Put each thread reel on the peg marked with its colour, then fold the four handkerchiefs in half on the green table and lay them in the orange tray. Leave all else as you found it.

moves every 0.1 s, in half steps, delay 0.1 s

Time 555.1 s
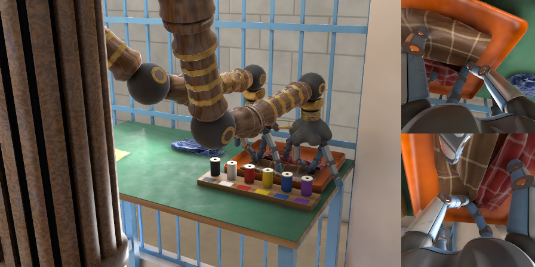C520 R586659594507599511585489551000t500490675i616500677m499509674r374500673e505594513 L546657618507599511414512450000t500509682i615500677m500491682r384500677e465572538

R499500504 L501502504498500501500
R498500501
R498500501500500500500
hold
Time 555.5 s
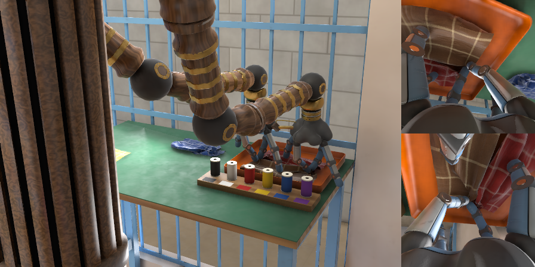C520 R586659594506599511586489551000t500490675i616500677m499509674r374500673e506593515 L546657618507599511414511449000t500509682i615500677m500491682r384500677e466571540

R498498499
Rr496500497 Lt500468479i501500500m500542469
Rt500508494i508500496m501486490r495500496 Lt500480486i508500496m500529479r492500496
Rt500493501i519500490m501505500r486500490 Lt500503496i517500491m500502492r483500491
Rt500482504i523500486m501519505r486500490 Lt500518498i522500486m500482497r478500487
Rt500480505i520500485m501523506r481500485 Lt500520499i520500486m500474500r480500487
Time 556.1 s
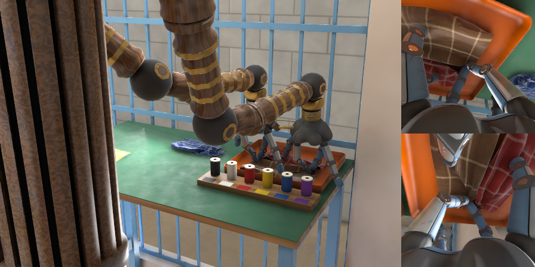C520 R586659594506599511586489551003t500487675i629500671m499509673r368500669e506593515 L546657618507599511414511450000t500510679i627500671m500491679r373500671e466571540

Rt500487503i513500489m500517505r489500491 Lt500518499i515500489m500478501r485500488
Rt500496501r495500495 Lt500507499m500491500
Rr498500498 Li504500497r496500496
Lt500499500m500501500
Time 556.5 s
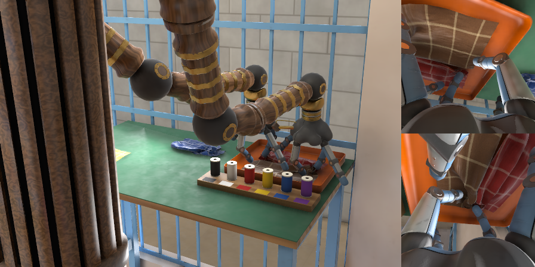C520 R586659594506599511586489551040t500470679i645500658m500530679r356500659e506593514 L546657618507599511414511450042t500531678i646500658m500469678r355500658e466571540

Lt500499500
hold
L496496499
R498496499
R498494499 L498494499
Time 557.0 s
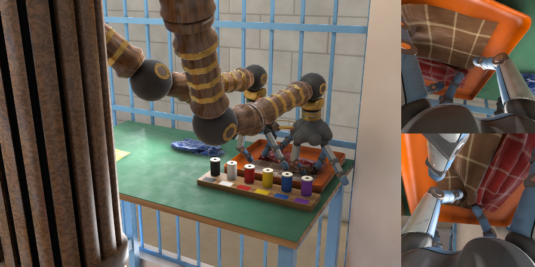C520 R586659594506599511586489551041t500470679i645500658m500530679r354500657e506593514 L546657618507599511414511450040t500530678i646500657m500470678r354500657e466571540

R498492501 L498492501
R498488501 L498488501
R498484501 L498486501e511488503
R498484501 L498486501
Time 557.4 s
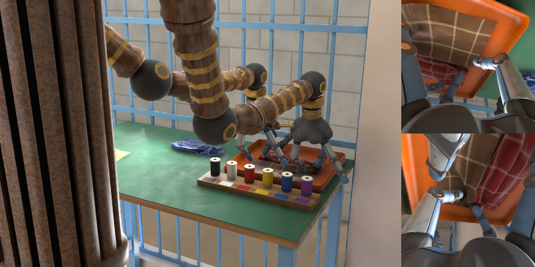C520 R586657594506599511586489551041t500470679i645500658m500530679r354500657e506593515 L546655619507599511414511450040t500530678i646500658m500470678r354500657e467570539

R499484502 L498484501
R501482504 L499484502
R502480506 L501480504
R504478507 L504478507
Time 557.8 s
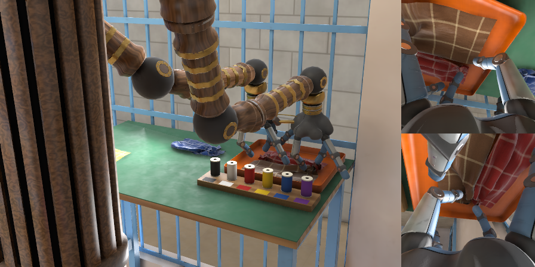C520 R587653596506599511586489551041t500470679i645500658m500530679r354500657e506592516 L547651620507599511414511450040t500530678i646500657m500470678r354500657e468569539

R506474507 L505474509
R506474509 L506474509
R506474509 L506474509
R506472509 L506474509
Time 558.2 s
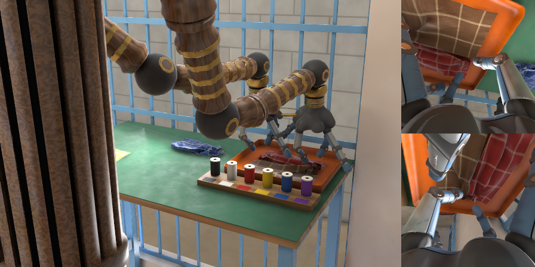C520 R589648597506599511586489551041t500470679i645500658m500530679r354500657e508590519 L549646622507599511414511449040t500530678i646500657m500470678r354500657e470567541

R506472509 L506472509
R506474509 L506472509
R506474509 L506474509
R504478507 L504480507
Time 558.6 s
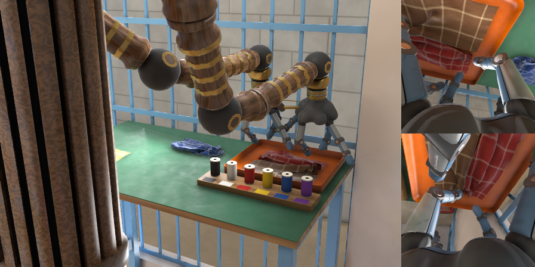C520 R591642600506599511586489551041t500470679i645500658m500530679r354500657e510588523 L551641624507599511414511450040t500530678i646500658m500470678r354500657e472564543

R504484505 L501484504
L499490502
hold
hold
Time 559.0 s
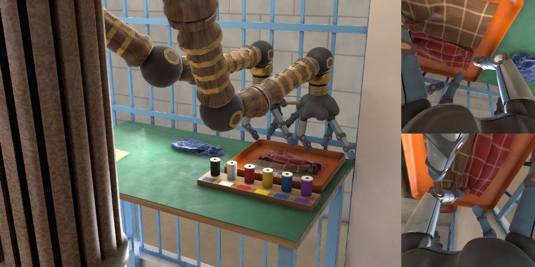C520 R592641600506599511586489551041t500470679i645500658m500530679r354500657e510587524 L552639625507599510414511450040t500530678i646500658m500470678r354500657e473563543

hold
R488496503 L488498503
R478496510 L477498508
R467498517 L467498515
R460498521498500501500 L458500520e496508507
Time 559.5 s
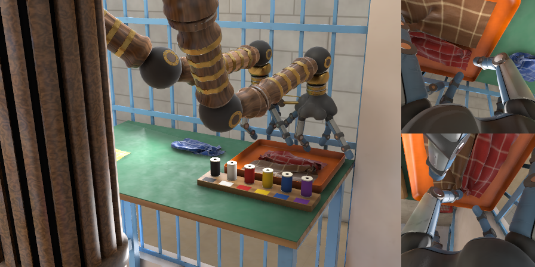C520 R589641602506599511586489551041t500470679i645500658m500530679r354500657e508588524 L549639626507599511414511450040t500530678i646500657m500470678r354500657e471565543

R449496526 L445500527499500502500
R442496530 L441498533
R438498531 L435500536
R438498531 L434502532
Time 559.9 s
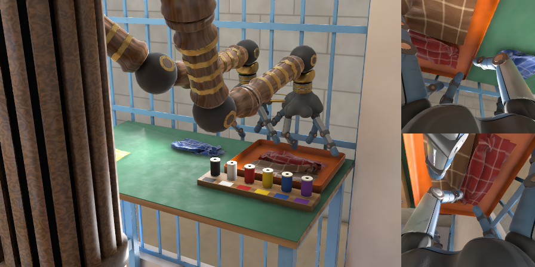C520 R578640608506599510586490551041t500470679i645500658m500530679r354500657e504588524 L537639633506599510414510450040t500530678i646500657m500470678r354500657e467569544

R439496533 L436500532
R439496533498500501500 L437500534498500501500e488508516
R441498533 L437498536
R441498533e478490518 L437500534
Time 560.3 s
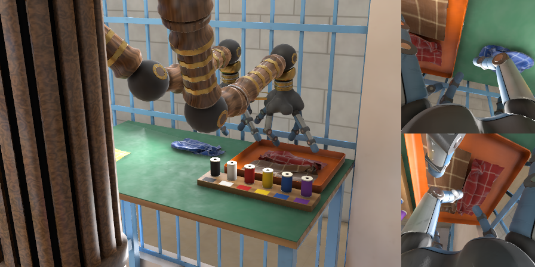C520 R564640616506599509586490551041t500470679i645500658m500530679r354500657e499588526 L523639640506599509414510450040t500530678i646500658m500470678r354500657e463573545

R438496531501500502500e476490519 L434500532
R436496532 L437498534499498502500
R438496531 L435500534
R441496533 L437500534
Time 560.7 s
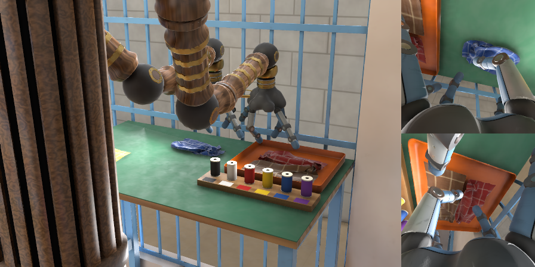C520 R551640623505599509586491550041t500470679i645500658m500530679r354500657e494587528 L509639648505600508414509449040t500530678i646500658m500470678r354500657e458576549

R441498533498500501500 L437500534
R441498533 L439498533e490502523
R440498531 L437500534e492500525
R440496531501498502500 L438500531498500501500e491502527
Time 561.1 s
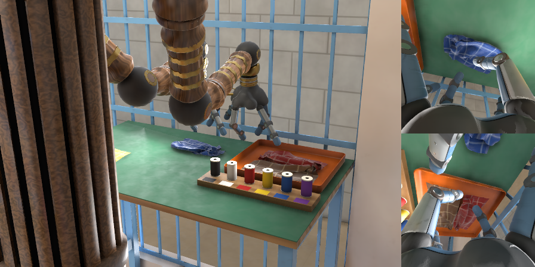C520 R536640632505600508586491550041t500470679i645500658m500530679r354500657e489584532 L494640657505600508414509449040t500530678i646500658m500470678r354500657e455578553

R443500528 L441502528499500502500e489502530
R447504527499500502500 L447504527499500502500e489498530
R452508523497500503500 L451508526497500503500e492496531
R456510522497500503500 L456514522497500503500e492496531
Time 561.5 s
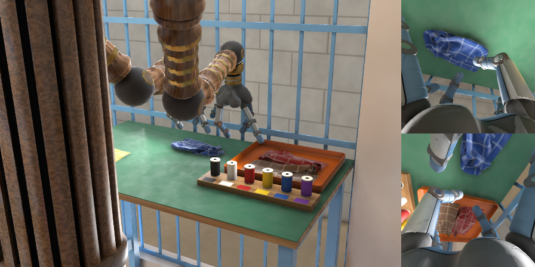C520 R525641637504600507586493551041t500470679i645500658m500530679r354500657e486582536 L483641663504600506414507449040t500530678i646500658m500470678r354500657e452579558

R463516516495500504500 L462516519495500504500e494494531
R467518515495500504500 L466518513495500504500e494492531
R472518512495500504500 L472516512495500504500
R477512508497500503500 L475512509497500503500
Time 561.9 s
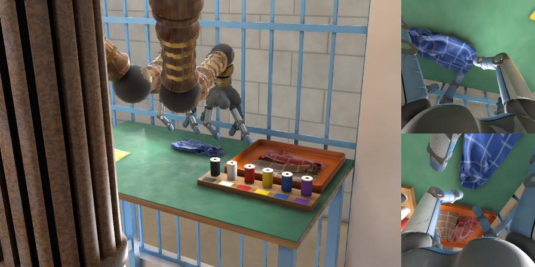C520 R517645642502600502586498551041t500470679i645500658m500530679r354500657e485577541 L474645667502600502414502449040t500530678i646500658m500470678r354500657e450578564

R483508505499500502500 L483510505499500502500
R488506503499500502500 L488506503499500502500
R494500502
hold
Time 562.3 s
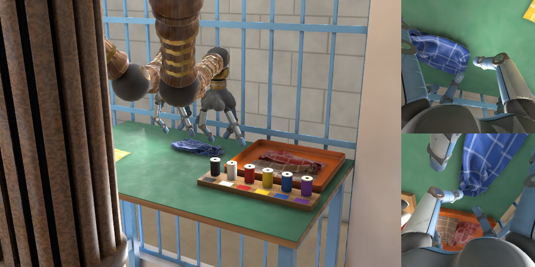C520 R514647643500600500586500551041t500470679i645500658m500530679r354500657e484576542 L471647669500600500414500449040t500530678i646500658m500470678r354500657e449578566

hold
L499498496
hold
hold
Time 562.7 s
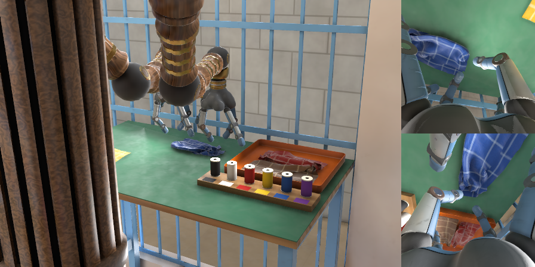C520 R513647643500600500586500551041t500470679i645500658m500530679r354500657e484576542 L471647669500600500414500449040t500530678i646500658m500470678r354500657e449578566

R501500496 L501498498
R503500495 L503498497
hold
hold
L499498496
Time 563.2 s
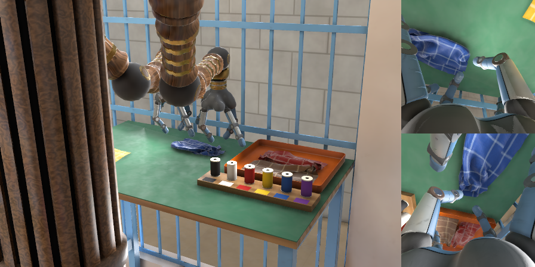C520 R514647643500600500586500551041t500470679i645500658m500530679r354500657e485576542 L471647669500600500414500449040t500530678i646500658m500470678r354500657e449578566

hold
R499500498t500502499m500499499 L499500498
R501502502t500507497i498500502m500492496r503500502 L498500501t500494497i498500501m500509496r503500503
R500506506500498500500t500503500i501500500m500498500r501500500 L497500503500498500500t500499500i499500500m500501500r499500500
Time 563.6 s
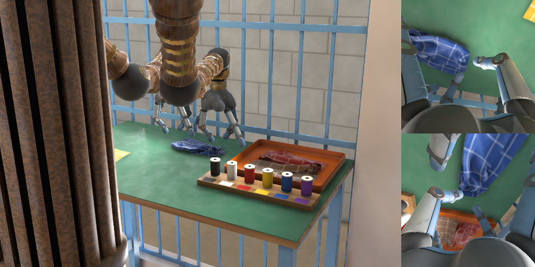C520 R514648643500600500586500551036t500473678i645500658m500528678r355500658e485576543 L471647669500600500414500449037t500528678i645500658m500472678r355500658e449578566

R498510509t500503501m500498501r499500499 L497502505t500497501i501500499m500503501
R499514511500498500500t500502501m500499502 L497502505r499500499
R497514513t500504500m500497501 L497502505500498500500t500497501m500503501
R497512511502498499500t500505500m500496500 L495504505t500495500m500505500
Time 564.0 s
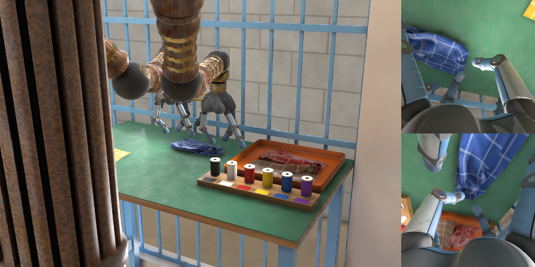C520 R514651647500600499585501552029t500477679i646500657m500525679r354500657e486573546 L470648671500600500415500448031t500525679i646500657m500475679r354500658e449577568

R499512511t500505500m500495500 L495504505t500495500m500505500
R499512511500498500500t500505500m500495500 L496502507t500495500m500505500
R497512513t500505500m500495500 L498502507502498499500t500495500m500505500
R498514509502498499500t500504500m500495500 L497502505t500494497i497500502m500510495r502500502
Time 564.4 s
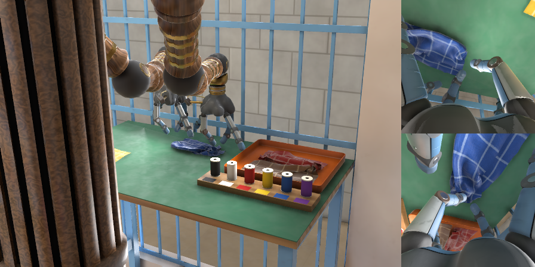C520 R513655650500600499584500554016t500484679i646500657m500519679r354500657e488569549 L469650673500600500415500447017t500518679i646500657m500481679r354500658e449576570

R499512504t500502499m500496498r501500501 L497502505500498500500t500498500i499500500m500502500r499500500
R499512502t500507496i496500503m500488494r505500505 L497502505t500497499m500504498r500500501
R500512500t500500501i499500500m500498500r500500501 L499502504t500490495i497500503m500514492r504500503
R501514498t500502499i499500501m500496498r501500501 Lt500500501i501500499m500500501r500500499
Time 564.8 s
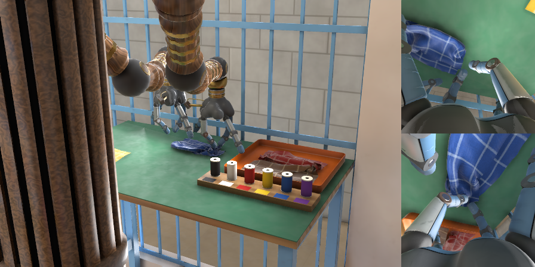C520 R513658651500600500584500554004t500488677i643500659m500511676r356500659e489568551 L469651674500600500416500446004t500513676i644500658m500489675r356500659e449576571

R501512498t500507497i495500504m500491495r503500502 L501502498t500495497i498500502m500507496r502500502
R499510496t500506497i492500506m500492496r508500506 L503502497t500504503i503500498m500493505r497500498
R499508496t500504498i492500506r509500507 L503502497t500499499i501500500m500501499r499500500
R501504498t500502499i492500506m500498499r508500506 L504502499t500493496i494500505m500510494r504500504
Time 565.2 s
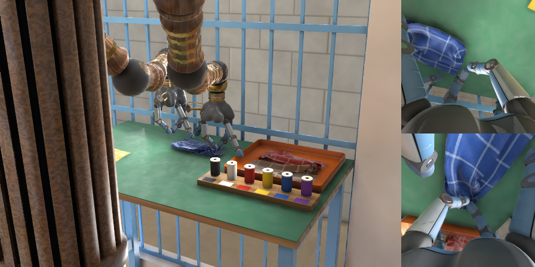C520 R513660651501600499584500554000t500491676i637500664m500508674r361500664e490567552 L470652674500600500416500446004t500512677i646500658m500489676r355500658e449576572

Rt500501500i492500505m500499500r508500506 L504502499t500500501i499500500m500499500r500500499
R504502501t500499501i492500505m500501501r506500505 L504502499t500497499i498500501m500504498r502500501
R507502502t500499501i492500505m500503502r504500503 L504504499t500503502i492500506m500496503r506500505
R509502504t500499501i497500502r501500501 Lt500505503i504500497m500494505r494500495
